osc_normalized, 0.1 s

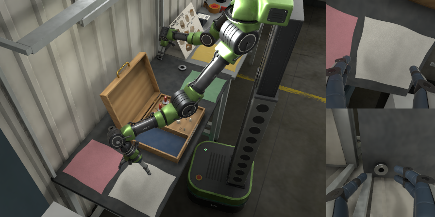R 614 -442 59, 21 0 -98, 0 100 0, 59, tips 0 -39 145, 12 37 146, -12 38 146. L 442 593 105, 0 0 -100, -100 0 0, 126, tips 0 75 145, 12 -74 147, -12 -74 147. Base. Camera 84 1294 1357, 20 -66 -73, -96 -29 0

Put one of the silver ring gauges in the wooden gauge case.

[0.000, 0.000, 0.000, 0.000, 0.000, 0.000, 0.05, 0.000, 0.000, 0.000, 0.000, 0.000, 0.000, 0.000, 0.000, 0.000, 0.000, 0.000, 0.000, 0.000, 0.000, 0.000, -1.00, 0.000, 0.000, 0.000, 0.000, 0.000, 0.000, 0.000, 0.000, 0.000, 0.000, 0.000, 0.000]
